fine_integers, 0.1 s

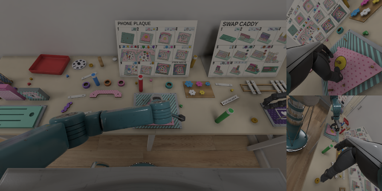R 320 -490 990, 0 0 -100, 34 94 0, 96, tips 15 -12 123, 21 106 124, 4 106 125. L 413 -60 813, 1 5 -100, -100 -3 -1, 23, tips 16 -20 106, 17 -73 107, 6 -43 71. Base. Head 0 57. Camera 125 0 1389, 54 0 -84, 0 -100 0
31959,-49049,98975,-5463,-30916,15,9600,1503,-1203,12307,2118,10564,12425,407,10633,12533,41268,-6000,81322,-22227,21617,479,2334,1631,-1952,10630,1661,-7265,10716,614,-4307,7138,0,0,0,-3,9989

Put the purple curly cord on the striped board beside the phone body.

31951,-49070,98977,-5463,-30916,18,9600,1500,-1198,12309,2123,10560,12426,403,10630,12534,41463,-3699,83522,-22883,20934,498,1835,1631,-2052,10630,1661,-7165,10716,614,-4307,7438,-5,0,0,-3,9985
